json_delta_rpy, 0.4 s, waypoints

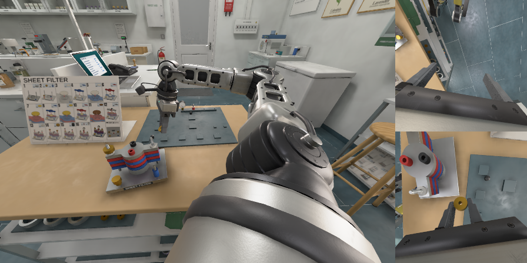R 402 -391 919, 16 19 -97, 77 -63 0, 29. L 407 223 1171, 0 0 -100, 0 100 0, 110. Base. Head -62 36. Camera 81 -77 1211, 38 -71 -59, -88 -47 0

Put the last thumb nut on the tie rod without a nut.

{"right": {"position": {"x": -15.5, "y": 40.7, "z": 27.5}, "rotation": {"roll": 13.3, "pitch": -10.5, "yaw": 0.5}, "grip": 0.00}}
